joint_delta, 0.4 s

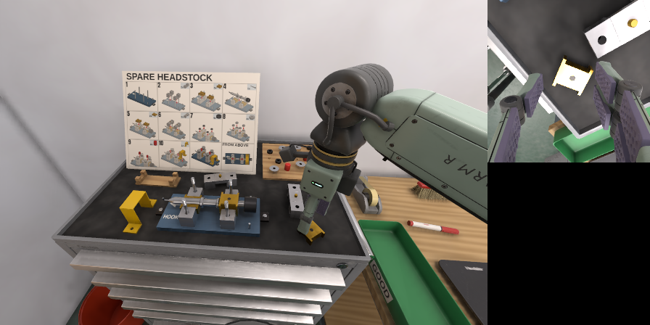R joints 97 111 -54 127 -51 102 -14, 493 -117 1026, 0 0 -100, 83 -55 0, 54. Torso joints 604. Base. Camera 243 6 1348, 79 5 -61, 7 -100 0

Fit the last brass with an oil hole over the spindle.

R518492484509486492685500 T501 B500500500
